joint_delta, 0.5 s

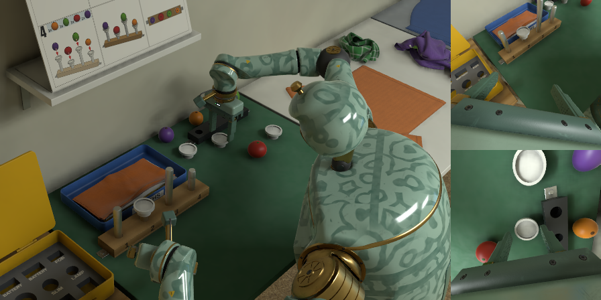R joints 130 79 -123 99 -116 97 -74, 477 -484 47, -1 0 -100, 88 -47 -1, 59. L joints 60 55 -38 136 99 -80 7, 469 122 133, 34 -65 -68, -94 -22 -26, 110. Torso joints 186. Base. Camera 172 1055 1172, 15 -78 -60, -97 -24 7

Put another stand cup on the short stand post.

R463496498494512451520500 L500500500500500500500501 B500500500
